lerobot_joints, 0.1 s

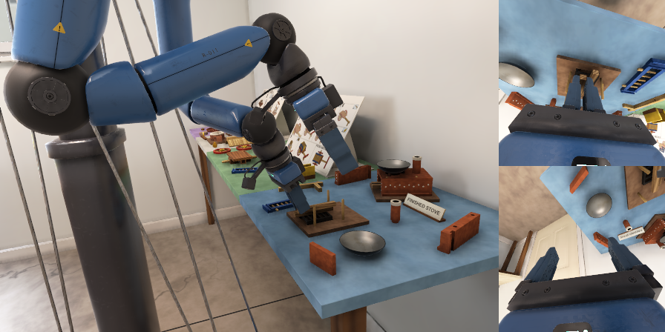R joints -21 -28 134 -14 -82 29, 349 -170 226, 46 -8 -89, 17 99 0, 94. L joints -54 -13 95 -23 -72 72, 323 26 58, 39 9 -91, -22 97 0, 11. Torso joints 845. Base. Camera 154 -698 376, 7 96 -27, 99 -10 -9
{"right_j1.pos": -20.8, "right_j2.pos": -27.7, "right_j3.pos": 134.0, "right_j4.pos": -13.9, "right_j5.pos": -82.4, "right_j6.pos": 29.4, "right_grip.pos": 100, "left_j1.pos": -53.5, "left_j2.pos": -13.4, "left_j3.pos": 94.6, "left_j4.pos": -22.8, "left_j5.pos": -72.4, "left_j6.pos": 71.8, "left_grip.pos": 12, "t1.pos": 845.0, "forward.pos": 0.0, "left.pos": 0.0, "turn_left.pos": 0.0}

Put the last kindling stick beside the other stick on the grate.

{"right_j1.pos": -20.8, "right_j2.pos": -27.7, "right_j3.pos": 134.0, "right_j4.pos": -13.9, "right_j5.pos": -82.4, "right_j6.pos": 29.3, "right_grip.pos": 100, "left_j1.pos": -53.9, "left_j2.pos": -12.8, "left_j3.pos": 93.4, "left_j4.pos": -22.9, "left_j5.pos": -71.9, "left_j6.pos": 72.4, "left_grip.pos": 10, "t1.pos": 845.0, "forward.pos": 0.1, "left.pos": 0.0, "turn_left.pos": 0.0}
